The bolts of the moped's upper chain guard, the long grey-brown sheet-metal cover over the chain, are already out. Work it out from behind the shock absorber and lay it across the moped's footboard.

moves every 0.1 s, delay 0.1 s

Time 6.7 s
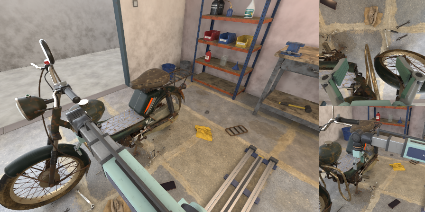C536 R404664379500600500426500433096e422610362 E458536

hold
R500506500
R500515500
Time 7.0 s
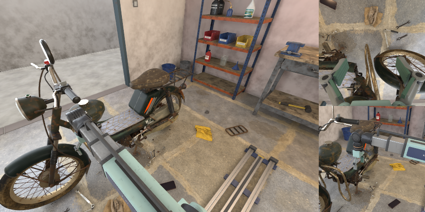C536 R404664379500600500426500433096e422610362 E458536

R500524500
R500528500
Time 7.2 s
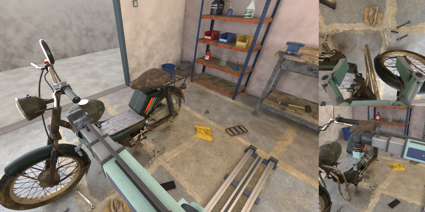C536 R404668379500600500426500433096e422613362 E458536

R500523500
R500513500
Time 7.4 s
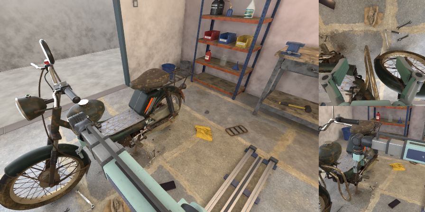C536 R404672379500600500426500433096e422615362 E458536

hold
hold
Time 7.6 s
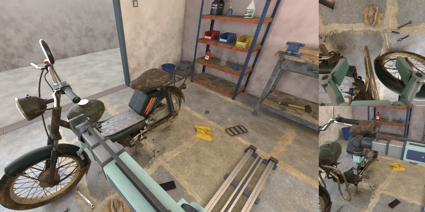C536 R404674379500600500426500433096e422618362 E458536

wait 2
B500497500
B500492501
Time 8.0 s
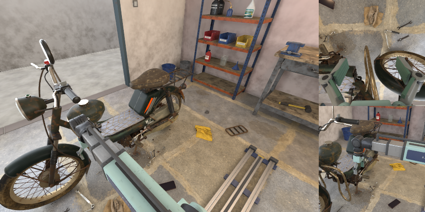C536 R404674379500600500426500433096e423618362 E458536

B500487501
B500482501
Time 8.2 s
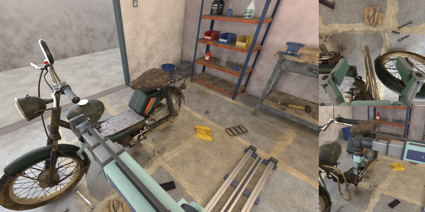C536 R404674379500600500426500433096e423618362 E458536

B500477501
B500472502
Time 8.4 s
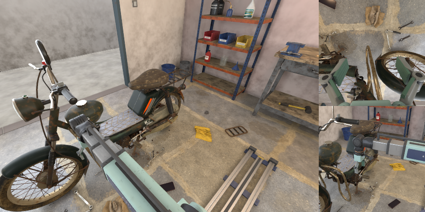C536 R404674379500600500426500433096e424618363 E458536

B500467502
B500462503
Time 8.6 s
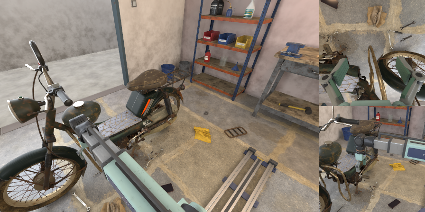C536 R404674379500600500426500433096e423618362 E458536

B500457503
B499453503
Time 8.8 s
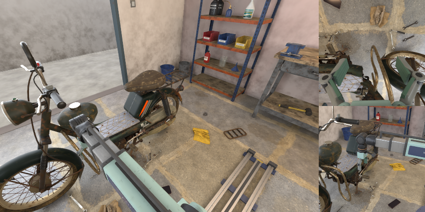C536 R404674379500600500426500433096e423618362 E458536

B499450503
B500446504
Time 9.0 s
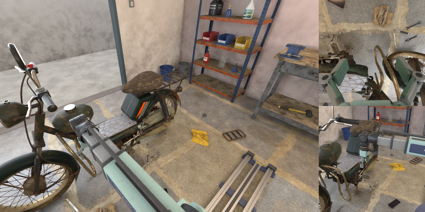C536 R404674379500600500426500433096e423618362 E458536

B499442504
B498438504
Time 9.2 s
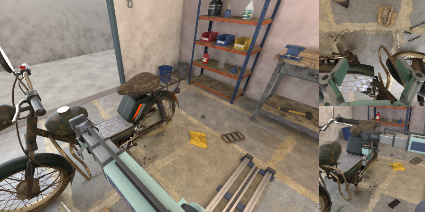C536 R404674379500600500426500433096e425618364 E458536

B499436504
B499433505
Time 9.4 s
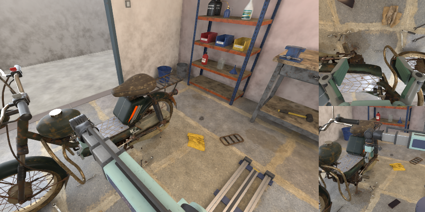C536 R404673379500600500426500433096e422618362 E458536

B498430505
B497428505
